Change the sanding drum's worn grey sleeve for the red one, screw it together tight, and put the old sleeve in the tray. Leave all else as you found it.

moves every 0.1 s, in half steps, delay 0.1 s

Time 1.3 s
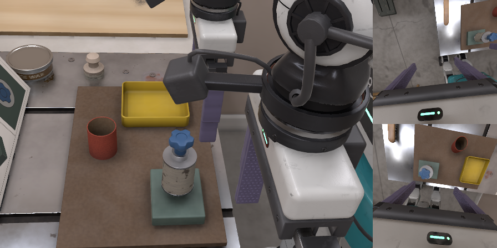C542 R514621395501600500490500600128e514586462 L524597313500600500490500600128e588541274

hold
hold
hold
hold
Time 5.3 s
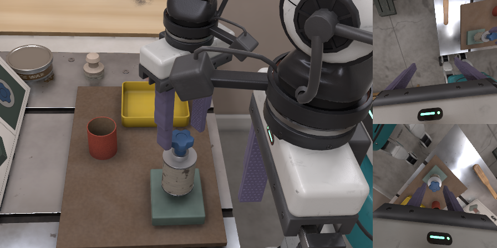C542 R506627384500600500424500435056e531548454 L525597313500600500490500600128e588541275

R500522500
R500510500
hold
hold
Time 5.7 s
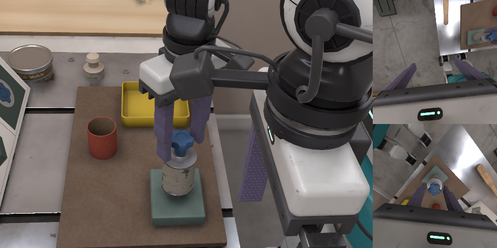C542 R506633383500600500424500435056e529550453 L525596313500600500490500600128e588541275

R500498500500500500460
R500498500500500500460
R500500500500500500460
hold
R500500500500500500460
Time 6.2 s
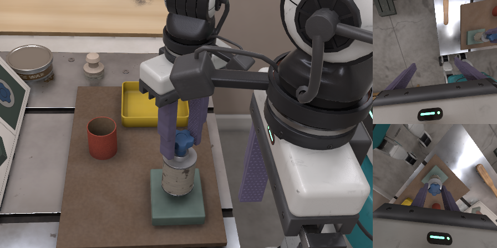C542 R506632384500600500424500435037e529549453 L525596313500600500490500600128e588541275

R498500499500500500490
R498500499500500500490
R498500499500500500490
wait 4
R498504499
R498508499500496500500
R498508499500470500500
R498508499500440500500
R498508499499412502500
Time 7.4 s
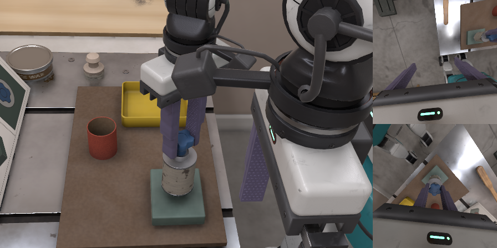C542 R506632384500600500430500429036e529550454 L525596313500600500490500600128e588541275

R498508499499392502500
R498508499499386502500
R498508499499384502500e483528510
R498506499499384502500e484526508
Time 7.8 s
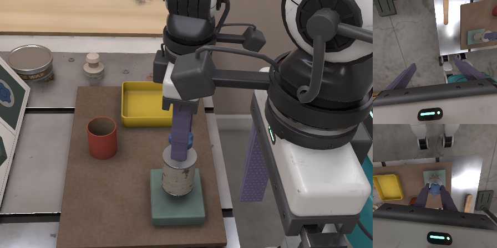C542 R506632384500600500498500400036e524557456 L525596313500600500490500600128e588541275

R498506499499384502500
R498504499500384500500
R498502499498384499500
R498502499498384499500e490524504
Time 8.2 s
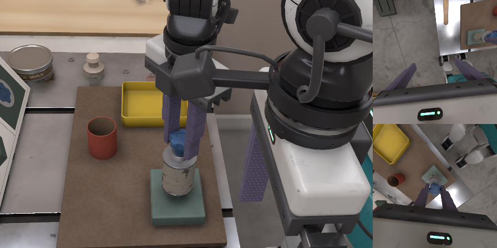C542 R506632384500600500576500435036e521563457 L525596313500600500490500600128e588541274

R498500499498384499500
R498500499498384499500
R498500499500384500500
R498500499500384500500
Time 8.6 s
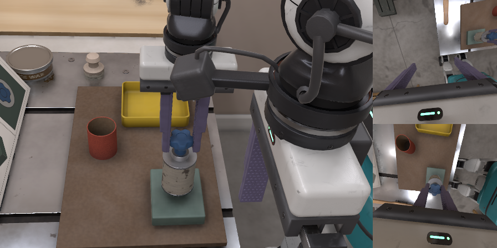C542 R506632384500600500598500518036e518568458 L525596313500600500490500600128e588541274

R498500499498384499500e493520501
R500500500500386500500
R500500500500386500500
R500500500500384500500
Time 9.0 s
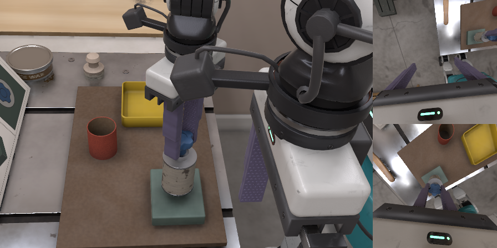C542 R506632384500600500557500582036e517573458 L525596313500600500490500600128e588541275

R500500500500384500500
R500500500500386500500e496514500
R500500500500390500500
R500500500500404500500
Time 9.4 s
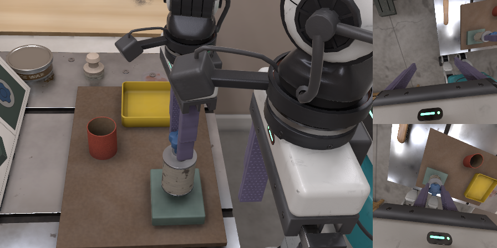C542 R506632384500600500462500593036e515578457 L525596313500600500490500600128e588541275

R500500500500426500500
R500500500500460500500
hold
R500500500500498500500
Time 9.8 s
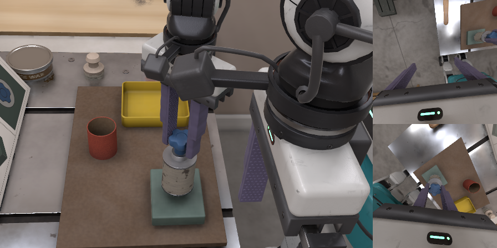C542 R506632384500600500419500559036e514580457 L525596313500600500490500600128e588541274

hold
hold
R500500500500500500515
R500500500500500500510
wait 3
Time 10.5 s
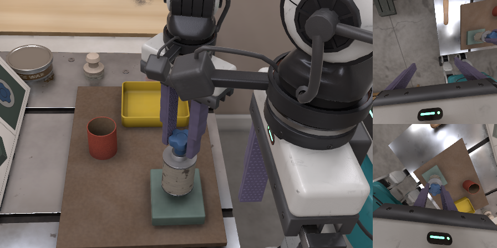C542 R506632384500600500419500558042e514580457 L525596313500600500490500600128e588541274

hold
R500500500500506500500
R500500500500540500500
R500500500500578500500
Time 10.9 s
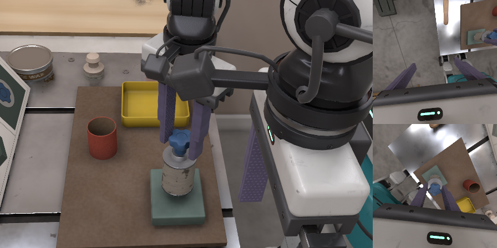C542 R506632384500600500422500563046e514580457 L525596313500600500490500600128e588541274

R500500500500600500500e507480505
R500500500498610499500
R500500500498616499500
R500500500500616500500
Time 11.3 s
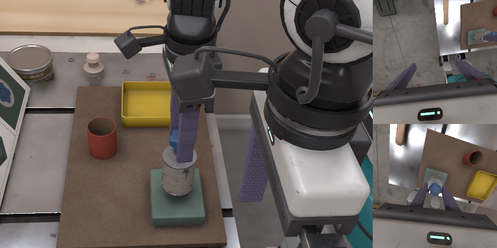C542 R506632384500600499490501599046e515577457 L525596313500600500490500600128e588541275

R500500500500616500500
R500500500500616500500e508474501
R500500500498616499500
R501500498498616499500
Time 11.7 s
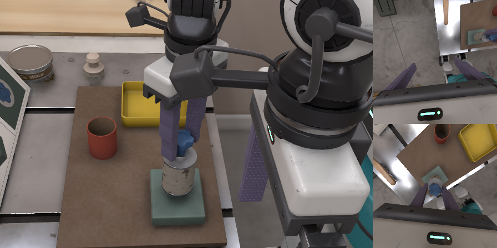C542 R506632384500600500571500570046e517572458 L525596313500600500490500600128e588541275

R500500500501616498500
R500498500501616498500e512472498
R500500500500616500500
R500500500500616500500
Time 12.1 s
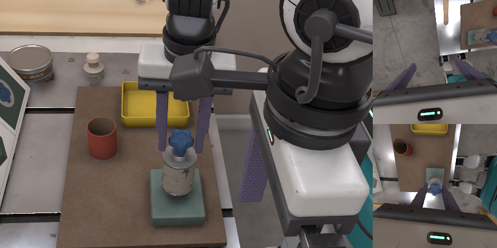C542 R506632384500600500599500488046e519567457 L525596313500600500490500600128e588541274

R500500500500616500500
R498500499500616500500e516470498
R500500500500616500500
R500498500500616500500
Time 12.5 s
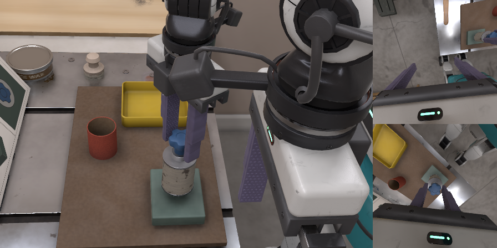C542 R506632384500600500552500415046e522561457 L525597313500600500490500600128e588541274

R500500500500616500500
R500500500500616500500e522466494
R500500500500616500500
R500498500500616500500
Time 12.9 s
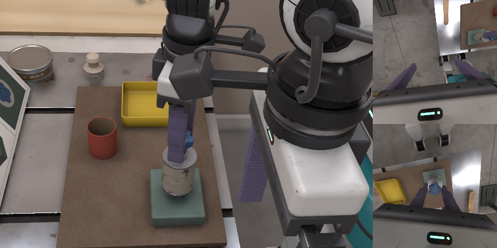C542 R506632384500600500466500406046e526555455 L525596313500600500490500600128e588541274

R500500500500616500500
R500500500500614500500
R500500500500606500500
R500500500500590500460
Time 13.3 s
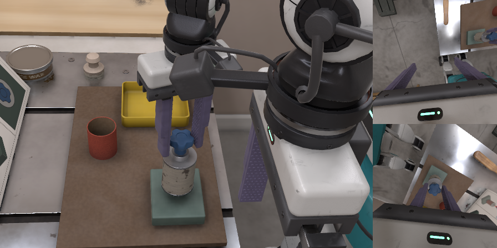C542 R505632383500600499406500467046e531548453 L525596313500600500490500600128e588541275

R502500501500552500460
R500498500500516500460
R500500500500502500462
R500500500500494500500
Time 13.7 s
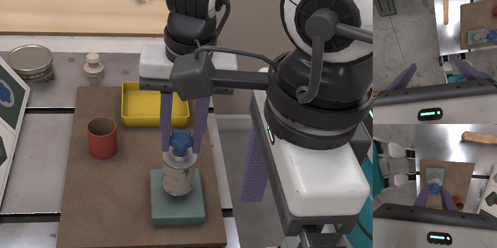C542 R506632383500600500400500500036e534544451 L525596313500600500490500600128e588541275

R500500500500460500500
R500500500500422500500
R500500500500400500500e480526513
R500500500500390500500
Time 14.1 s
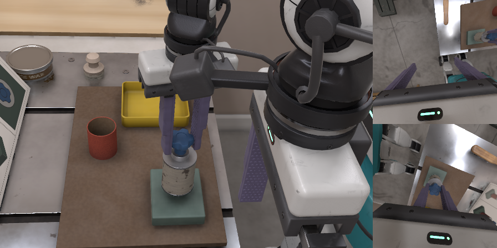C542 R506632383500600500405500469036e531547452 L525596313500600500490500600128e588541274

R500500500500384500500
R498500499500384500500
R498500499500384500500
R498500499500384500500e484526508
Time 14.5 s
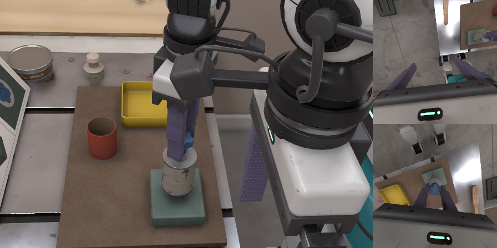C542 R506632384500600500473500404036e526554455 L525596313500600500490500600128e588541275

R498500499499384502500
R498500499499384502500
R498500499499384502500
R498500499499384502500
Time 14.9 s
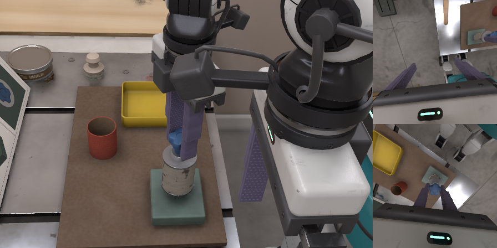C542 R506632384501600500559500419036e522561457 L525596313500600500490500600128e588541275

R498500499499384502500e490522504
R498500499499384502500
R498500499499384502500
R499500497499384502500
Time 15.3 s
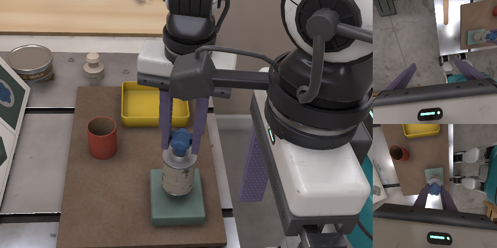C542 R506632384500600500600500495036e519567457 L525596313500600500490500600128e588541275

R499500497497384501500
R499500497497382501500e493518501
R499500497497382501500
R501500498497384501500
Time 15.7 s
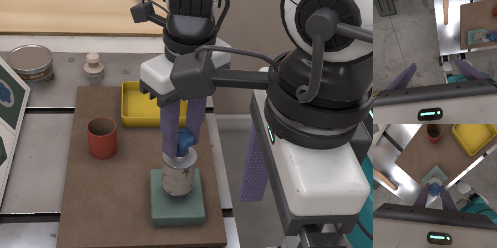C542 R506632384500600500566500575036e517572457 L525596313500600500490500600128e588541275

R501500498497384501500
R501500498498384499500
R500500500498384499500e496516500
R500500500498384499500
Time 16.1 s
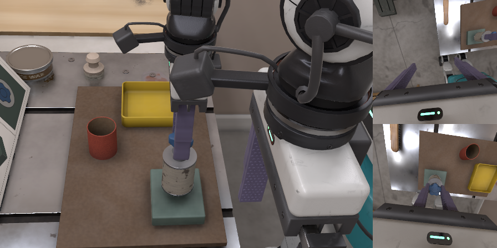C542 R506632384500600500482500598036e515577457 L525596313500600500490500600128e588541274

R500500500498394499500
R500500500498410499500
R500500500498446499500
R500500500498482499500
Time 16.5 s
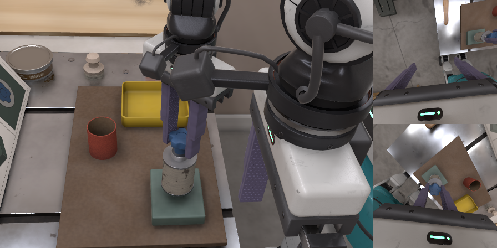C542 R506632384500600500421500561036e514580456 L525596313500600500490500600128e588541274

hold
hold
R500500500498500499515
R500500500498500499510
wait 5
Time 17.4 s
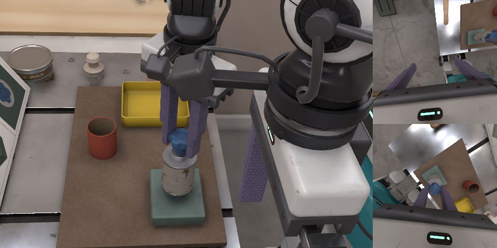C542 R506632384500600500419500558044e514581456 L525596313500600500490500600128e588541275

hold
R501500498500516500500
R500500500500544500500
R500500500500574500500
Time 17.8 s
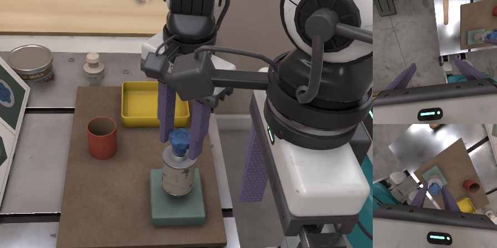C542 R506632384500600500422500562046e514581457 L525596313500600500490500600128e588541275

R500500500500600500500e506478502
R500500500500612500500
R500498500500616500500
R500500500499616497500
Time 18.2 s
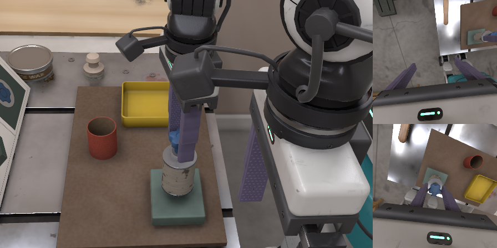C542 R506632383500600500481500598046e515577457 L525596313500600500490500600128e588541274

R500500500498616499500e507480503
R500498500500616500500
R500500500500616500500
R500500500500616500500e510476502
